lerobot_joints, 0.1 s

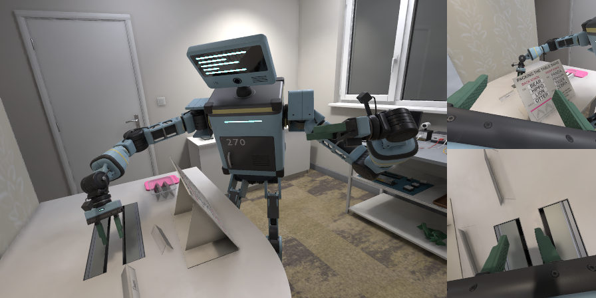R joints 99 54 -89 67 -72 57 -32, 618 -389 86, 26 38 -89, 60 -78 -16, 45. L joints 56 48 4 105 -50 80 -67, 460 276 422, 13 -99 -7, -92 -9 -39, 110. Torso joints 426. Base. Camera 1112 223 580, -91 -31 -29, -30 95 -8
{"right_j1.pos": 98.5, "right_j2.pos": 54.4, "right_j3.pos": -88.8, "right_j4.pos": 66.7, "right_j5.pos": -71.7, "right_j6.pos": 56.8, "right_j7.pos": -32.2, "right_grip.pos": 41, "left_j1.pos": 55.8, "left_j2.pos": 48.1, "left_j3.pos": 4.4, "left_j4.pos": 104.6, "left_j5.pos": -50.3, "left_j6.pos": 79.6, "left_j7.pos": -67.0, "left_grip.pos": 100, "t1.pos": 426.0, "forward.pos": 0.0, "left.pos": 0.0, "turn_left.pos": 0.0}

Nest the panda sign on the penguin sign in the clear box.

{"right_j1.pos": 98.5, "right_j2.pos": 54.9, "right_j3.pos": -88.8, "right_j4.pos": 67.4, "right_j5.pos": -71.8, "right_j6.pos": 56.5, "right_j7.pos": -32.0, "right_grip.pos": 41, "left_j1.pos": 55.6, "left_j2.pos": 48.2, "left_j3.pos": 4.6, "left_j4.pos": 105.0, "left_j5.pos": -50.2, "left_j6.pos": 79.5, "left_j7.pos": -66.8, "left_grip.pos": 100, "t1.pos": 426.0, "forward.pos": 28.1, "left.pos": 18.5, "turn_left.pos": 4.6}
